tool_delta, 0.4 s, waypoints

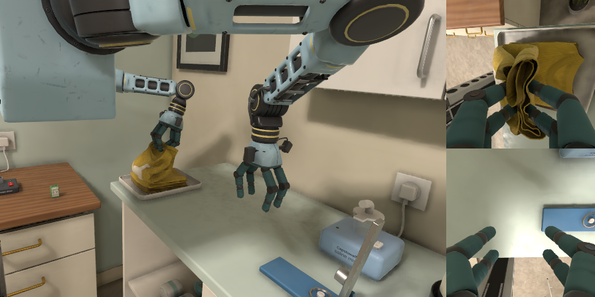R 102 266 615, 1 100 0, 63 0 -78, 64, tips 19 -40 131, 19 40 131, -19 40 131, -19 -40 131. L -199 269 993, -30 92 -25, 71 39 58, 2, tips 19 10 128, 19 -8 129, -19 -10 130, -19 8 129. Base. Camera 1288, 2 25 97, 100 -8 0

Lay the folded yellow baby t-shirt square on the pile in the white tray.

R500500500500500500499t500500500i500499501m500500500r500500500 L500531520507501499498t500490495i500518490m500520489r500482491 B500500500
